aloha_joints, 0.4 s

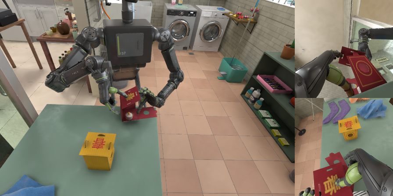R joints 44 42 -36 128 50 -93 117, 455 -112 114, 13 73 -67, 72 -53 -44, 51, tips 15 1 125, 15 92 125, 6 43 74, -10 40 66, -21 39 60. L joints 12 26 -51 97 24 46 3, 420 -22 77, 63 -77 6, 3 -4 -100, 96, tips 12 19 119, 20 -109 120, 4 -118 118, -13 -118 115, -28 -115 94. Torso joints 333. Base. Camera 1010 -165 619, -73 24 -64, 26 96 6
[0.216, 0.460, -0.896, 1.690, 0.419, 0.801, 0.052, 1.00, 0.012, 0.019, 0.119, 0.020, -0.109, 0.120, 0.004, -0.118, 0.118, -0.013, -0.118, 0.115, -0.028, -0.115, 0.094, 0.769, 0.727, -0.633, 2.235, 0.877, -1.621, 2.047, 0.54, 0.015, 0.001, 0.125, 0.015, 0.092, 0.125, 0.006, 0.043, 0.074, -0.010, 0.040, 0.066, -0.021, 0.039, 0.060, 0.333, 0.000, 0.000, 0.000]

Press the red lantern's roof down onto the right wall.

[0.222, 0.461, -0.895, 1.697, 0.420, 0.771, 0.049, 1.00, 0.014, 0.048, 0.095, 0.023, -0.144, 0.095, 0.004, -0.122, 0.114, -0.013, -0.123, 0.112, -0.028, -0.119, 0.090, 0.752, 0.755, -0.613, 2.244, 0.893, -1.608, 2.035, 0.53, 0.015, 0.001, 0.125, 0.015, 0.092, 0.125, 0.006, 0.043, 0.074, -0.010, 0.040, 0.066, -0.021, 0.039, 0.059, 0.333, 0.000, 0.000, 0.000]
